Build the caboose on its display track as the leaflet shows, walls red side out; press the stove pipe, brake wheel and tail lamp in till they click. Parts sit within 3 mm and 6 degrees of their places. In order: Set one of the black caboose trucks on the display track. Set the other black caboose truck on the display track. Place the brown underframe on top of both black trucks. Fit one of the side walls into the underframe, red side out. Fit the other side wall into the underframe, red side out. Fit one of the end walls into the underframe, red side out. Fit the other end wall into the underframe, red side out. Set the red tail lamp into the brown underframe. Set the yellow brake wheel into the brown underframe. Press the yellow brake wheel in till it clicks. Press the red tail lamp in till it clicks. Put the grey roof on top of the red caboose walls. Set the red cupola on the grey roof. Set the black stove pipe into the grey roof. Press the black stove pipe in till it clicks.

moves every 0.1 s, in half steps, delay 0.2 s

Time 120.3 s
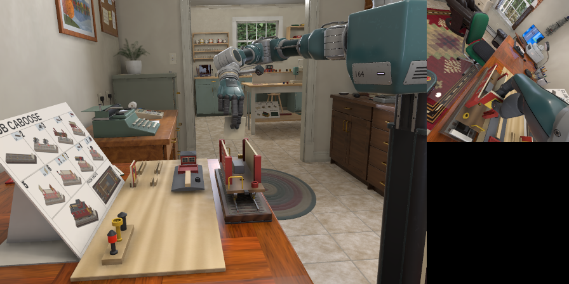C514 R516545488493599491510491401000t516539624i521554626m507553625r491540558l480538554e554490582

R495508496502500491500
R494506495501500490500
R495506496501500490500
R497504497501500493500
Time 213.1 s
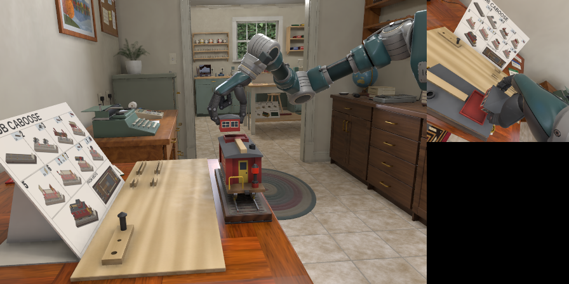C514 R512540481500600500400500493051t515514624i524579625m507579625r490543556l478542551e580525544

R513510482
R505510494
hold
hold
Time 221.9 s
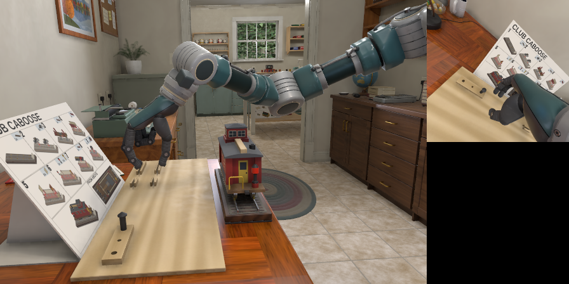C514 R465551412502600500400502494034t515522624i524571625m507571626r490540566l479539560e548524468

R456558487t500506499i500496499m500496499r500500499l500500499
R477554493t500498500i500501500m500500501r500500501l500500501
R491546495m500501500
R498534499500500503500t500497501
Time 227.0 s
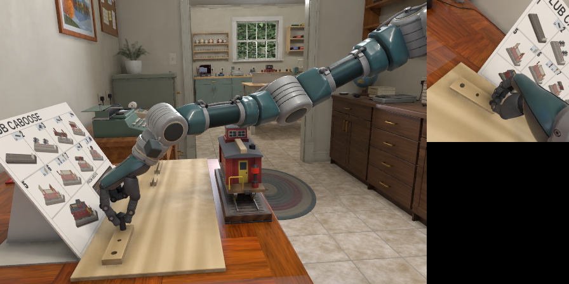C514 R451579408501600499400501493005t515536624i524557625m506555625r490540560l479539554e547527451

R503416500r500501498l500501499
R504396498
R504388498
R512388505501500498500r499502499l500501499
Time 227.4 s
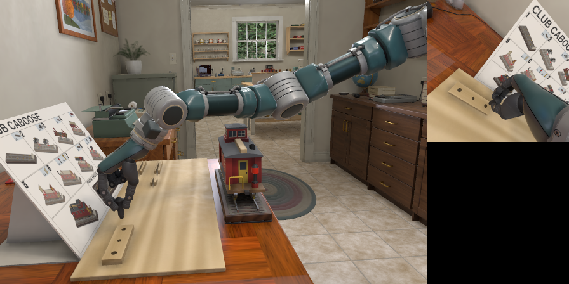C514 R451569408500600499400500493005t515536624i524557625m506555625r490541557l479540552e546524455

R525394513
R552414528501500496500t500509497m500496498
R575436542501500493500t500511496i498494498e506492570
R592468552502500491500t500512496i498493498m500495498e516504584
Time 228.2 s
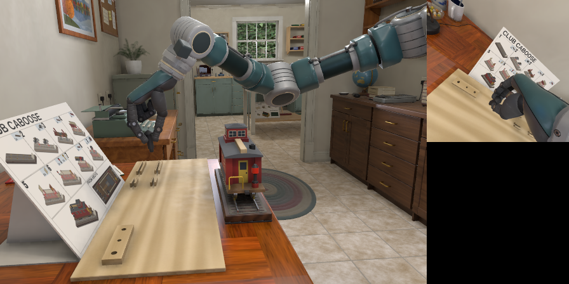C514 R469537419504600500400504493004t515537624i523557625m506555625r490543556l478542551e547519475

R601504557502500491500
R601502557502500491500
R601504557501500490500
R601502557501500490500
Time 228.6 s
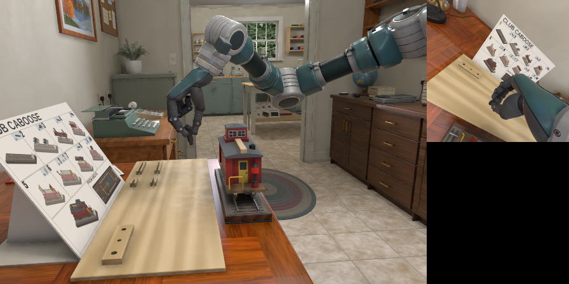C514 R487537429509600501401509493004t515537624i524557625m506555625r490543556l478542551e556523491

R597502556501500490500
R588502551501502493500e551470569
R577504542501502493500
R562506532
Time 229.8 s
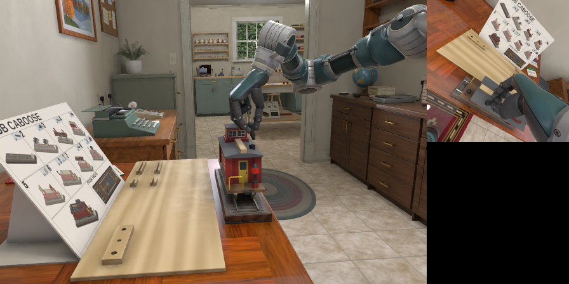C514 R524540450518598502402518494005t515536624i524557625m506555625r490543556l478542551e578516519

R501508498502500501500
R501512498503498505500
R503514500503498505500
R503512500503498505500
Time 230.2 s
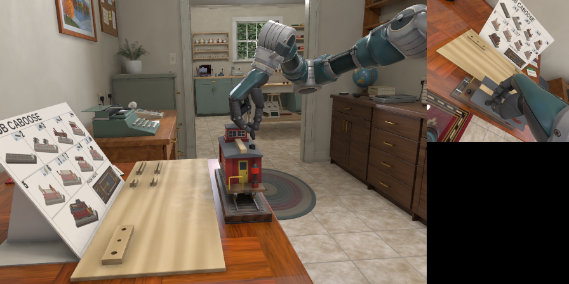C514 R524540450518598503402518494005t515536624i524557625m506555625r490543556l478542551e578516519

hold
hold
hold
hold
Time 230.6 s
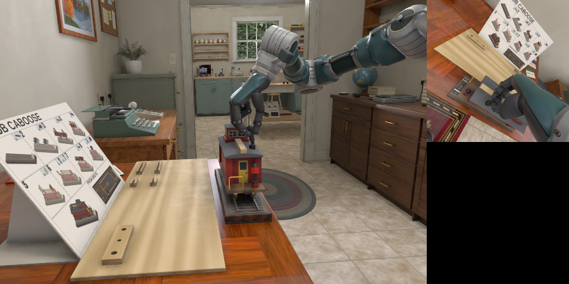C514 R524542450515599505401515493005t515536624i524557625m506555625r490543556l478542551e579516520

hold
R503504500500502497500
R503506500
R500506500500502497500
hold
R498502499
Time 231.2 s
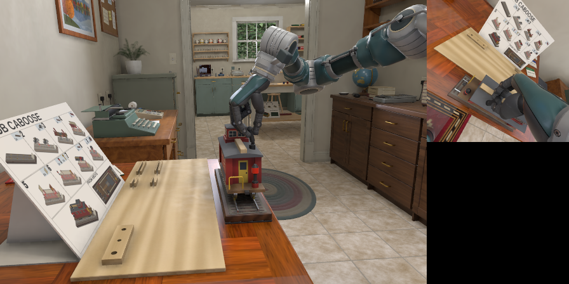C514 R524543450516599504402517494005t515536624i524557625m506555625r490543556l478542551e579516520

hold
R498502499
R501504498500500503500
R506504500499500510500
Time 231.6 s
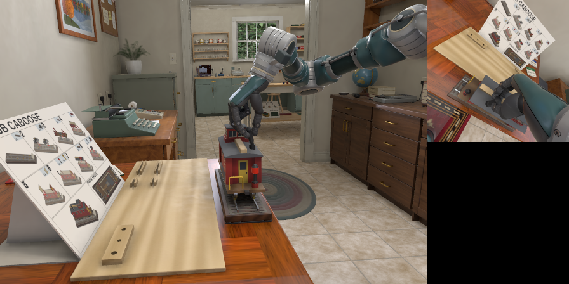C514 R523543450517598504402517494005t515536624i524557625m506555625r490543556l478542551e578517519

R511502499499500520500
R516500500500500528500t502508498i498495498m500496498
R518500500498500530500
R514502499498500521500
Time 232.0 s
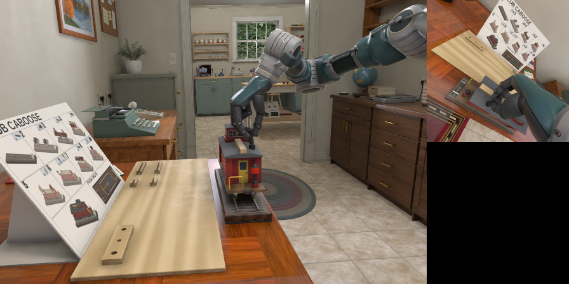C514 R523543450508600504400508494005t514536624i524557625m506555625r490543556l478542551e580516521

hold
hold
hold
hold
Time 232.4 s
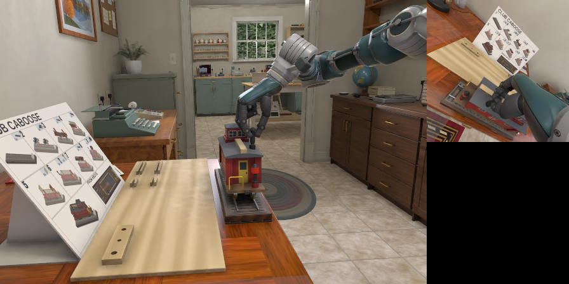C514 R525543451496600503400496494005t516536625i523557625m507555625r490543556l478542551e585512525

Rt500508497m500497498
hold
hold
R503504500497500500500
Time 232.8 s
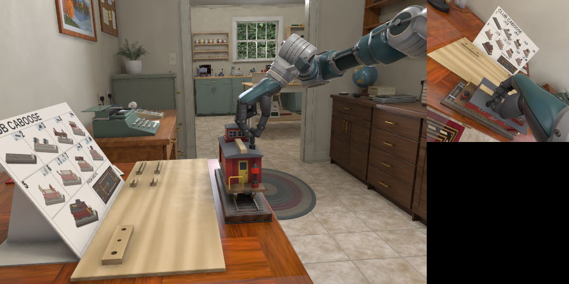C514 R525543450496600503400496494005t516536624i523557625m507555625r490543556l478542551e585512525

R503504500497498500500
R503504500497498500500
hold
hold
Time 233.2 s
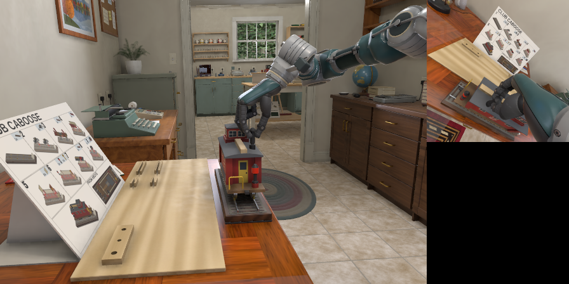C514 R525544451496600502400496493005t516536624i523557625m507555625r490543556l478542551e586511526

Rt499508498
hold
hold
R503502500
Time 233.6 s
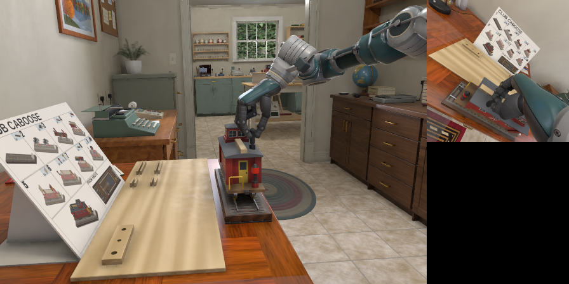C514 R525544451496600501400496493005t515536624i523557625m507555625r490543556l478542551e587510526

R503504500
hold
hold
hold
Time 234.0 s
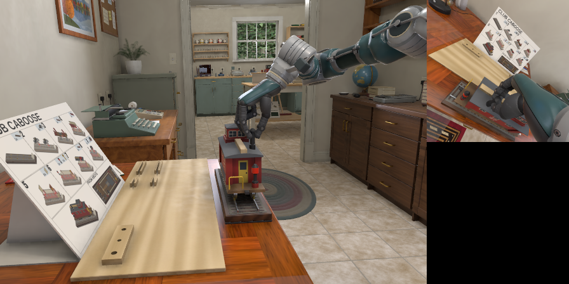C514 R525544451496600501400496493005t515536624i523557625m507555625r490543556l478542551e587510527

Rt500504499i500497500m500499500
Rt501500500i500499500m500499500
Rt500499500i500501500m500501500
Rt500498500i499502500m500502500
Rt499498500i500503500m500503500
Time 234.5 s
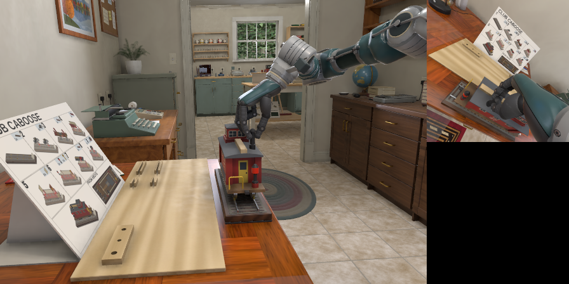C514 R525544451496600501400496493006t515535625i524557625m507555625r490543556l478542551e587510527

Rt500497500i500503500m500503500
Rt500493500i500508500m500509500r500499504l501498502
Ri500506500m500509500l501498503
Rr500498507l501498506
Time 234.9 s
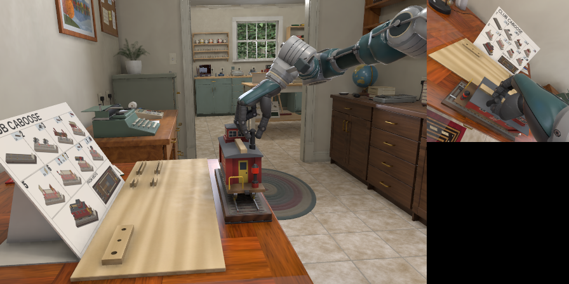C514 R525544451496600501400496493012t515533625i523560625m507558625r490543556l478542551e587510527

hold
Rr500501503l500499503
Rr500500502l500500502
Rr500500502l500500502
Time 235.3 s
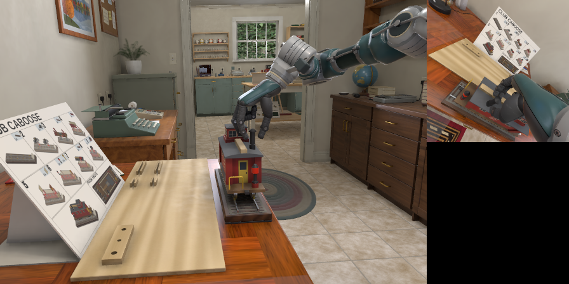C514 R525544451496600501400496493025t515527625i523566625m507567625r490541563l479539557e587510527

R501496498498500499500r500499502
R501486498
R500476497500502497500r500499501
R498468496500502494500
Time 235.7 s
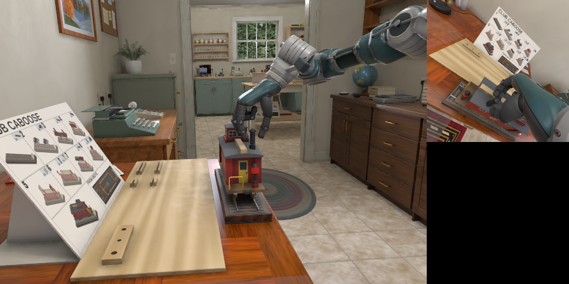C514 R525544451496600500400496493025t515526625i523566625m507567625r490541565l478539559e587510527

R498472496
R500478497501500496500
R501488498
hold
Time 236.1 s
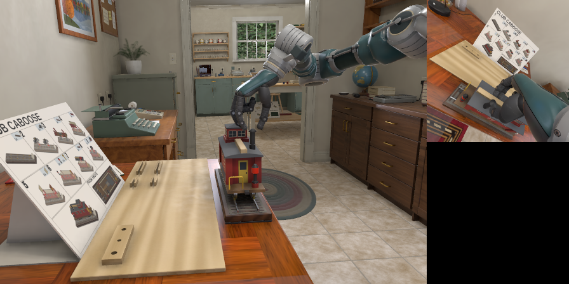C514 R524538450499600500400499494025t515526625i523566625m507567625r490540566l478539559e584510525

hold
R504502498
hold
hold
hold
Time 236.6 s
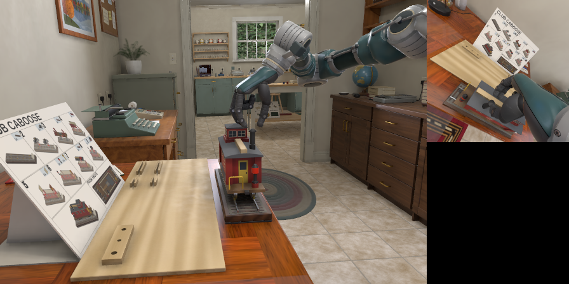C514 R524537450500600501400500494025t515526625i523566625m507567625r490540566l478539559e583511524

Rt500506500i500496500m500495500
Rm500490500
Rt500506500i500495500m500495500
Rt500505500i500495500m499495500
Rt500505500i500495500
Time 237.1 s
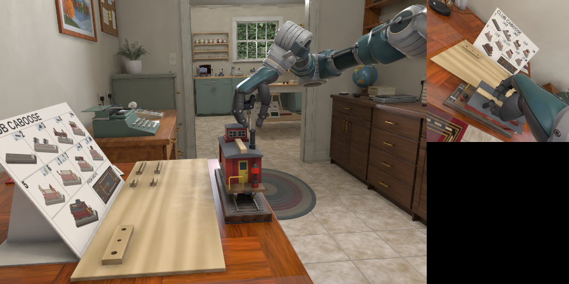C514 R524537450500600501400500494015t515531625i523563625m507560625r490540566l478539559e583511524

Rt500502499i500499500m500499500
Rt500507498i500497499m500496499r500500499l501500499
Rt500502500i500499500m500499500r500501500l501500500
R503504500t500506499i500497499m500498499r500500499
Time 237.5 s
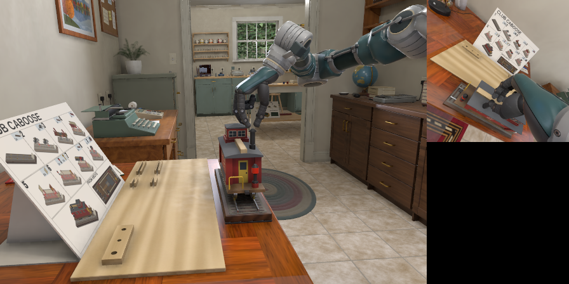C514 R524537450500600501400500494007t515536624i523559625m506558625r490540566l478539559e583511524

R504508498t501508497i499496498m500497498r500500497l500500498
R504510498t500497501i500500501m500501501r500500501l500500501
R504510498r500500501l500500501
R503512500t499494502i501502501r500500502
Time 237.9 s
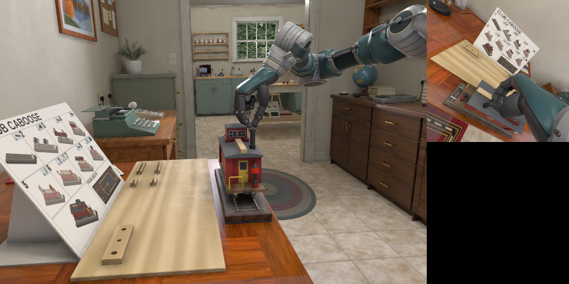C514 R525538450500600501400500494000t516544622i523555624m506554624r490540564l479539558e584511525

R503512500m500501500
R503514497
R503516497
R504520498
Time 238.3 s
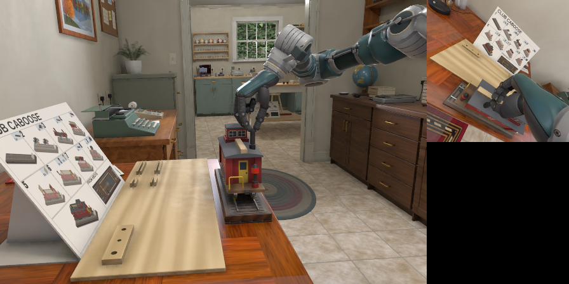C514 R525539450500600501400500494005t515537624i524557625m506556625r490540566l479539559e584511525

R504522498
R504524498m501502502
R504526498500498497500m501502503
R504526498
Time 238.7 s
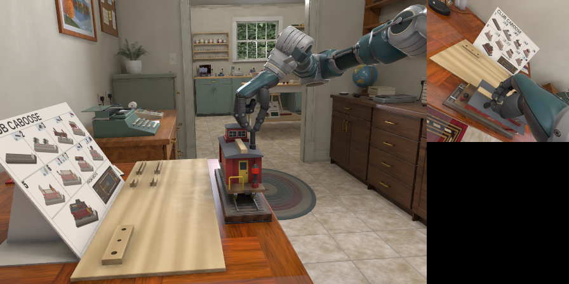C514 R524539450499600500400499494005t515536624i524557625m506556623r490540566l479539559e584511525

R504526498m500503504
R504526498
Rm500504504
Rm500505504
Rt499502499
Rt499503499m500506505
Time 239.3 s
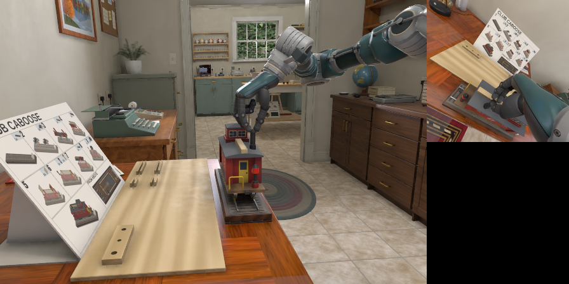C514 R524540450498600500400498493006t515535624i524557625m506555624r490540566l479539559e585511525

R504524498t500499499i500503500m501510505
R504514498t500493500i500509500m501518505
R503498500t500485499i500514500m500526504
R498466509t500478499i500517500m500527500
R492432522t500482499i500514500m500511497
R485430552500502500500t500491501m500501498
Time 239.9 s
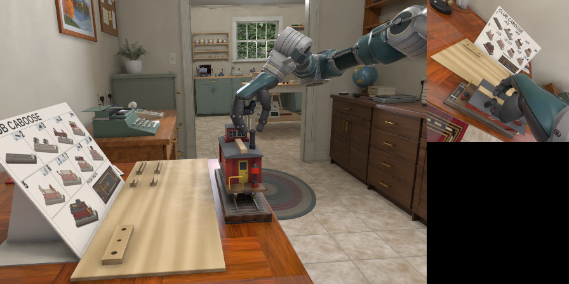C514 R524539451500600500400500493031t515526624i524568625m506575628r490540566l479539559e585511525

R477444577t500498501m500496499
R471454590501500498500t500501501e572338542
R471458588e570338522
R473462579500500500500t500501500e559378508
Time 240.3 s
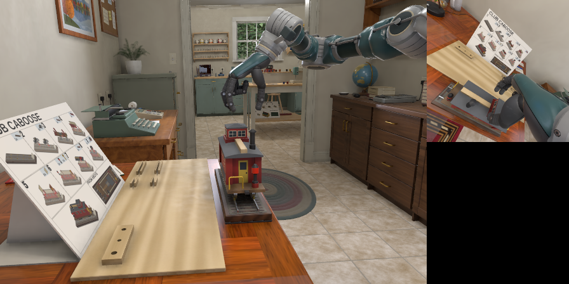C514 R521528460501600500400501494052t515513624i524579625m506581626r490540566l479539559e589497530

R476468569
R481476557
R485482545
R493488530
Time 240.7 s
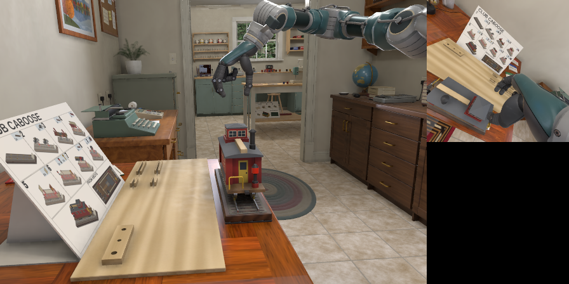C514 R515519477501600501400501493051t515514624i524579625m506580625r490540566l479539559e601473533

R496494517
R499498507
hold
hold
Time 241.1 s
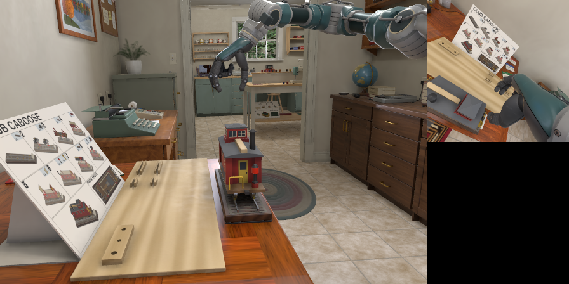C514 R513517483501600501400501493051t515514624i524579625m506580625r490540566l479539559e604469533

hold
hold
hold
hold
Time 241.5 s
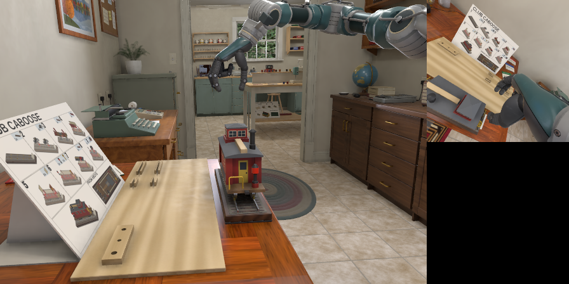C514 R513516484501600501400501493051t515514624i524579625m506580625r490540566l479539559e604469533

hold
hold
hold
hold
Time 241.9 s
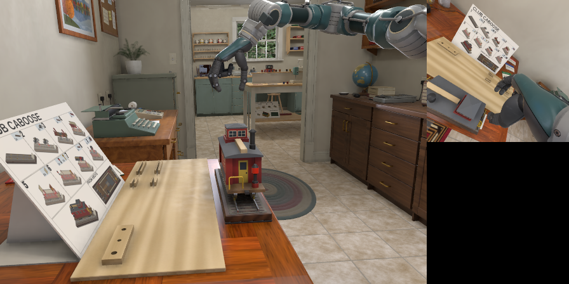C514 R513517484501600501400501493051t515514624i524579625m506580625r490540566l479539559e604469533

done
